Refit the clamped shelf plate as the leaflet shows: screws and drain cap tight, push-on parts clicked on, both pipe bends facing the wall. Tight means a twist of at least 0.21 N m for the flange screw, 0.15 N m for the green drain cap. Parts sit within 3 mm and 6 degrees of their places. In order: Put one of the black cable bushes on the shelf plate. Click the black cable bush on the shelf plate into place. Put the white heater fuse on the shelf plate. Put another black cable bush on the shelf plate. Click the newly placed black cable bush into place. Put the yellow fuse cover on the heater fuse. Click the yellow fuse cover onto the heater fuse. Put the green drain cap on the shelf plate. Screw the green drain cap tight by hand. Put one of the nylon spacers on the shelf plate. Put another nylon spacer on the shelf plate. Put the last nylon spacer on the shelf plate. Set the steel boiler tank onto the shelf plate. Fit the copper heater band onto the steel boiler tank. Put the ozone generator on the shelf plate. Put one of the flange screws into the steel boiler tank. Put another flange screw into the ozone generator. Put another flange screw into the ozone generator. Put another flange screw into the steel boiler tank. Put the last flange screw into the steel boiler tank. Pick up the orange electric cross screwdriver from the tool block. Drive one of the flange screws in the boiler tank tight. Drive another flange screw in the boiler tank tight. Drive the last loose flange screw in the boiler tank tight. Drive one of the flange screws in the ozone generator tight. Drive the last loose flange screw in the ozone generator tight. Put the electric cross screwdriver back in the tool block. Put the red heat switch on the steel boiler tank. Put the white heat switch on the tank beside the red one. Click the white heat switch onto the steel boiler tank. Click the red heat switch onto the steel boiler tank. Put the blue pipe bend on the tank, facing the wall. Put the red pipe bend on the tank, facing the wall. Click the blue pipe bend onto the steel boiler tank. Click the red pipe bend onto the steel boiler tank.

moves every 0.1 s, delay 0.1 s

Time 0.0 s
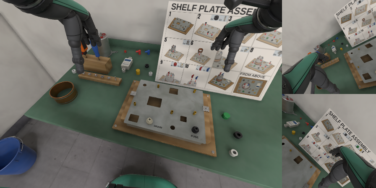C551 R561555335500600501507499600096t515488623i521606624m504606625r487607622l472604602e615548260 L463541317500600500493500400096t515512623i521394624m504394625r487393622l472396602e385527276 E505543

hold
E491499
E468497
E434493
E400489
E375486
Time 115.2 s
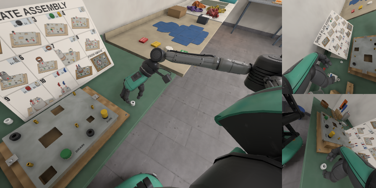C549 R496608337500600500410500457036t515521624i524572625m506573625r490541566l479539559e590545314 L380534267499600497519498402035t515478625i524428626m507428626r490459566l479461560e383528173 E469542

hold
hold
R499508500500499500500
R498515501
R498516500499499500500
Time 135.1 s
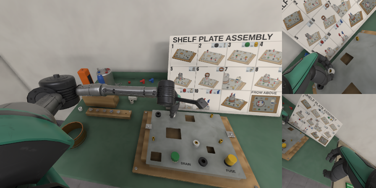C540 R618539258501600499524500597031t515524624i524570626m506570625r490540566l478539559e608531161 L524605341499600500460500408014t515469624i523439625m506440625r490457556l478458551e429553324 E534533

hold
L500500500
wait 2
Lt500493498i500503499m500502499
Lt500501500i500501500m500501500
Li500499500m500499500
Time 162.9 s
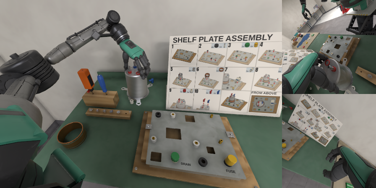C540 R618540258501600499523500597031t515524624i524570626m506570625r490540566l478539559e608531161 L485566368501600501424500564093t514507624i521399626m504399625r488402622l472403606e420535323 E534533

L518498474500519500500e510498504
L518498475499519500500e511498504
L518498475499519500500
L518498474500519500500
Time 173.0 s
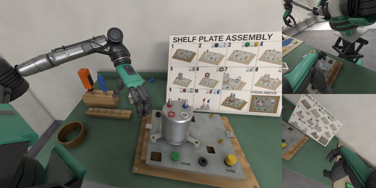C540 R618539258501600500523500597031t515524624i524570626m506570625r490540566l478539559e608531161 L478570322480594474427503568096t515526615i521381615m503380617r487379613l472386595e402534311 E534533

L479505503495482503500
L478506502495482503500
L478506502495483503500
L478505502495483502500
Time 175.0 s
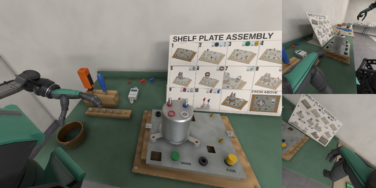C540 R618539258501600499523500597031t515524624i524570626m506570625r490540566l478539559e608531161 L433583323542572444416507446096t515526615i521381615m503380617r487379613l472386595e378536260 E534533

L479511499496482496500
L479511499496483496500
L480511500496483496500
L480512500497482496500
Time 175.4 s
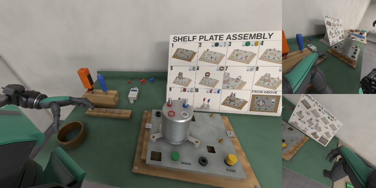C540 R618539258501600500523500597031t515524624i524570626m506570625r490540566l478539559e608531162 L425587324559566453434507426096t515526615i521381615m503380617r487379613l472386595e378537250 E534533

L480512499497482495500
L480512498498482495500
L481512498498483495500
L481512499498483495500
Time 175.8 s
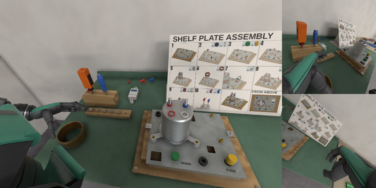C540 R618539258501600499523500597031t515524624i524570626m506570625r490540566l478539559e608531161 L417592324574559468456508411096t515526615i521381615m503380617r487379613l472386595e379540242 E534533

L482512499498483495500
L485511499499485495500e503495487
L489511499500488496500e500490496
L494514499
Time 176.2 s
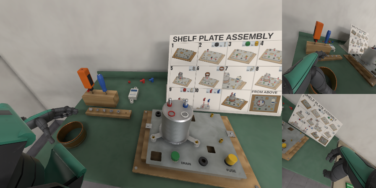C540 R618539258501600500523500597031t515524624i524570626m506570625r490540566l478539559e608531162 L410597324584552487479508402096t515526615i521381615m503380617r487379613l472386595e381542235 E534533

L497513500500498500500
L499507501
hold
hold
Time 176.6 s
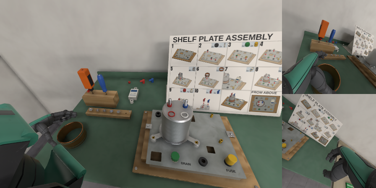C540 R618539258501600499523500597031t515524624i524570626m506570625r490540566l478539559e608531161 L409602324586551492485508401096t515526615i521381615m503380617r487379613l472386595e381542235 E534533

hold
hold
L500507500
L501515500
L501519501
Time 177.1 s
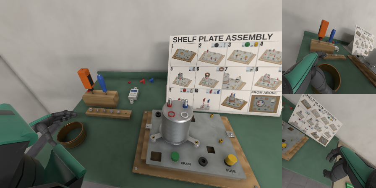C540 R618539258501600500523500597031t515524624i524570626m506570625r490540566l478539559e608531161 L408603324586551491485508401096t515526615i521381615m503380617r487379613l472386595e381543236 E534533

L500519501
L500515500
L500511499
L500505500500500501500
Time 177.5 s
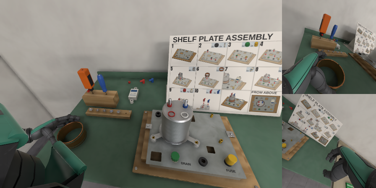C540 R618539258501600499523500597031t515524624i524570626m506570625r490540566l478539559e608531161 L409611324586550491485508401096t515526615i521381615m503380617r487379613l472386595e381547238 E534533

L500502500
hold
Lt500498502i500502502m501502502r500502502l499503502
Lt500495503i500504503m501505503r500505503l499505504
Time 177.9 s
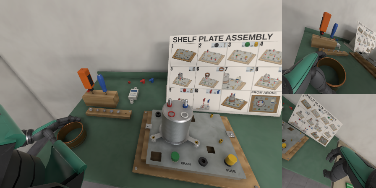C540 R618539258501600500523500597031t515524624i524570626m506570625r490540566l478539559e608531161 L409613324586551491485508401096t515526615i521381615m503380617r487380613l472386595e381548238 E534533

Li500505504m500505504r500505503l499507505
Lt500496502i500506504m500505504r500505503l500507505
Li500506504m500505503r500504503l500506503
Lt500498501i500507504m500506503r500504503l500504502
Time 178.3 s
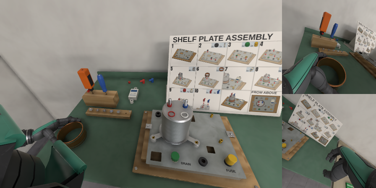C540 R618539258501600499523500597031t515524624i524570626m506570625r490540566l478539559e608531161 L409613324585551491485508401096t515520618i521387620m504386622r487386617l472397603e381548238 E534533

Lt500498501m500506503r500504503l499500500
Lt500497502i500502500m500505502r500505503l500498499
Lt501500500m500505501r500506502
Lm500505501r500506501
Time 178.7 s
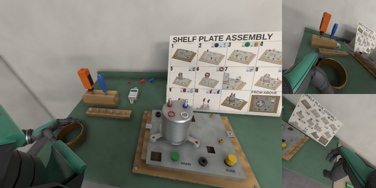C540 R618539258501600500523500597031t515524624i524570626m506570625r490540566l478539559e608531161 L409612324585551491485508401096t515519620i522389622m504393625r487391621l472398603e381548238 E534533

Lm500505501r500505500
Lt500499500m500506500r500506500
Lr500506500
Li499501500m500499500
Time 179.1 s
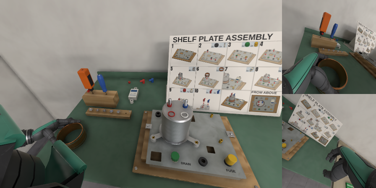C540 R618539258501600500523500597031t515524624i524570626m506570625r490540566l478539559e608531161 L409612324586551492485509401096t515521618i522391623m504399625r488399621l472398603e381548238 E534533

Lt500488504i499509503m500501500r500501500l500504502
L500500500t500478506i499514504m500505500
Lt500470506i499518505m500509500
Lt500473505i498519505
